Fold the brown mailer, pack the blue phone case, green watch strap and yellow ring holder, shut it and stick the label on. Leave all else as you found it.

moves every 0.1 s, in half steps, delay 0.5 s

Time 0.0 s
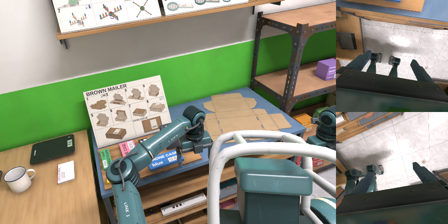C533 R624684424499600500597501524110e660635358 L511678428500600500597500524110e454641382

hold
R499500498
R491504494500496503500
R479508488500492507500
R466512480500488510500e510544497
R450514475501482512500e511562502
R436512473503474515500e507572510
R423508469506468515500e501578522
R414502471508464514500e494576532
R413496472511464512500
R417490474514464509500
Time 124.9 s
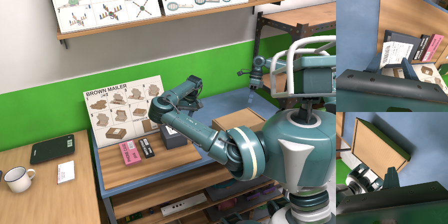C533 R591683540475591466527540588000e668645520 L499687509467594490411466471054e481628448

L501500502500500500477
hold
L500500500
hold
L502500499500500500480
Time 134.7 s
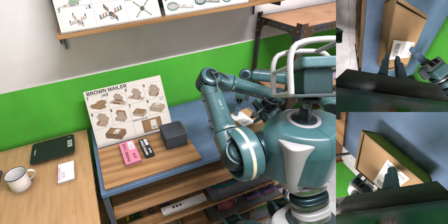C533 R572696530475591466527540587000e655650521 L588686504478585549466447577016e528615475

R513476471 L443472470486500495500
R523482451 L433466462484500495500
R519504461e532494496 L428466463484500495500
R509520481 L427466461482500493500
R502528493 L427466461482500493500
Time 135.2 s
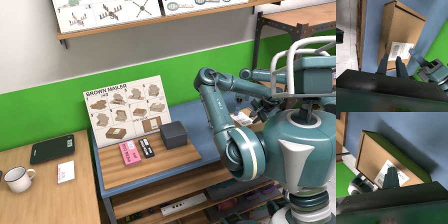C533 R572695530475591466527540587000e655650521 L585685503479586547465449578027e526614474

R502526499 L430466462484500495500
R501518502 L442470468486500495500
L455480476490500497500e458506456
L476490490494500499500e480500475
R500512500 L492498499
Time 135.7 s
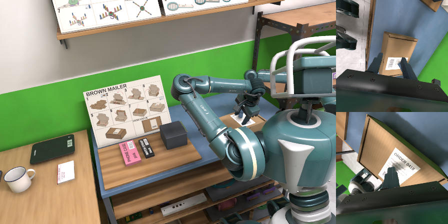C533 R576696522475591466527540588000e662649521 L565674492486594533462465586050e499614459

R502494499
R504476495
R512474472
R521486450
R516508461
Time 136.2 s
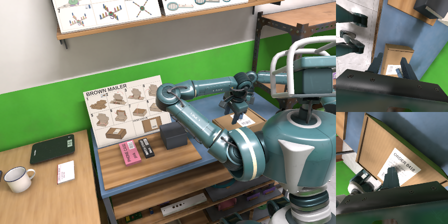C533 R576696522475591466527540587000e662649521 L555669486489596526462472588050e489616449

R507522482
R501530494
R502528499
R502518499
hold
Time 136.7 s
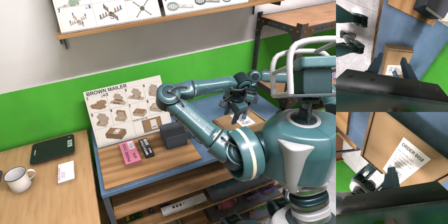C533 R579692515475591466527540588000e665648520 L555669486489596526462472588050e489616450

hold
hold
hold
hold
hold
L500498500
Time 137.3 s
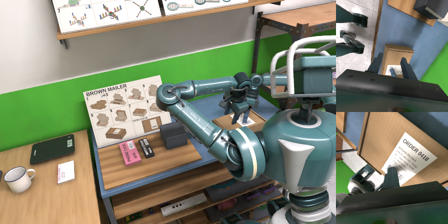C533 R579696514475591466527540588000e667650520 L555669486489596526462472588050e489616450

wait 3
R502486499e502484499
R504456499500500500540
R518420501500500500540
R538402502500500500540
R558398505500500500540
R569404506500500500534e551458478
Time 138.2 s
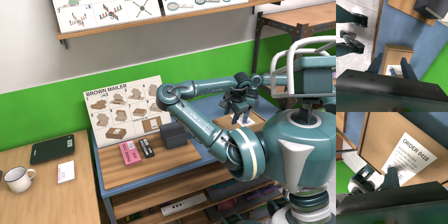C533 R580695514475591466527540587000e667649520 L555669486489596526462472588050e489616449

R562422507
R545444504
R524470502
hold
hold
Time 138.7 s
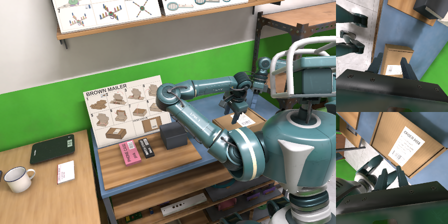C533 R590673514475591467527540588030e673641518 L555669486489596526462472588050e489616449

hold
hold
hold
hold
hold
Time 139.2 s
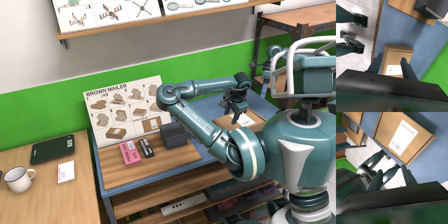C533 R598662515475591467527540588050e680636514 L555669486489596526462472588050e489616449

hold
hold
hold
hold
hold
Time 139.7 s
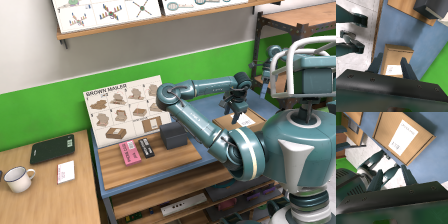C533 R598662515475591466527540588050e680636515 L555669486489596526462472588050e489616449

hold
hold
hold
hold
hold
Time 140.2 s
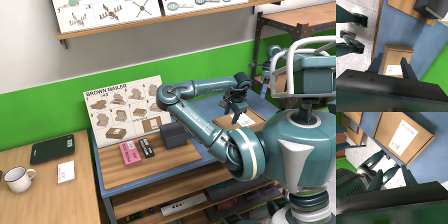C533 R598663515475591466527540588050e680636515 L555669486489596526462472588050e489616449

done
